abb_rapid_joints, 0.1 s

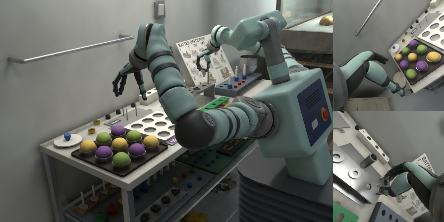R joints 99 79 -50 101 105 -106 75, 626 -288 168, 0 -12 -99, 100 0 0, 26, tips 13 21 104, 20 60 105, 6 59 105. L joints 132 123 -68 116 140 -114 67, 419 422 272, 0 0 -100, -100 -9 0, 81, tips 13 10 103, 18 -89 104, 3 -90 105. Torso joints 90. Base. Camera -280 1090 592, 60 -71 -37, -77 -63 -4
T_ROB_R: MoveAbsJ [98.7,78.7,-49.6,100.8,105.5,-105.8,75.1], vmax, fine, tool0;
T_ROB_R: g_MoveTo 26.3;
T_ROB_R: Set_thumb [13.2,20.7,104.3];
T_ROB_R: Set_index [19.9,60.4,105.0];
T_ROB_R: Set_middle [5.7,58.8,105.4];
T_ROB_L: MoveAbsJ [132.4,123.2,-68.2,115.6,140.5,-114.2,67.2], vmax, fine, tool0;
T_ROB_L: g_MoveTo 80.6;
T_ROB_L: Set_thumb [12.7,10.3,103.3];
T_ROB_L: Set_index [17.8,-89.0,104.3];
T_ROB_L: Set_middle [3.4,-89.5,105.2];
Set_torso [90.2];
Set_base [0.0,0.0,0.0];

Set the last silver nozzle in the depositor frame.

T_ROB_R: MoveAbsJ [94.2,79.1,-49.6,103.7,101.2,-101.3,75.6], vmax, fine, tool0;
T_ROB_R: g_MoveTo 11.3;
T_ROB_R: Set_thumb [12.6,34.7,100.3];
T_ROB_R: Set_index [19.5,57.5,104.4];
T_ROB_R: Set_middle [5.3,48.1,101.5];
T_ROB_L: MoveAbsJ [132.4,123.2,-68.2,115.6,140.5,-114.2,67.1], vmax, fine, tool0;
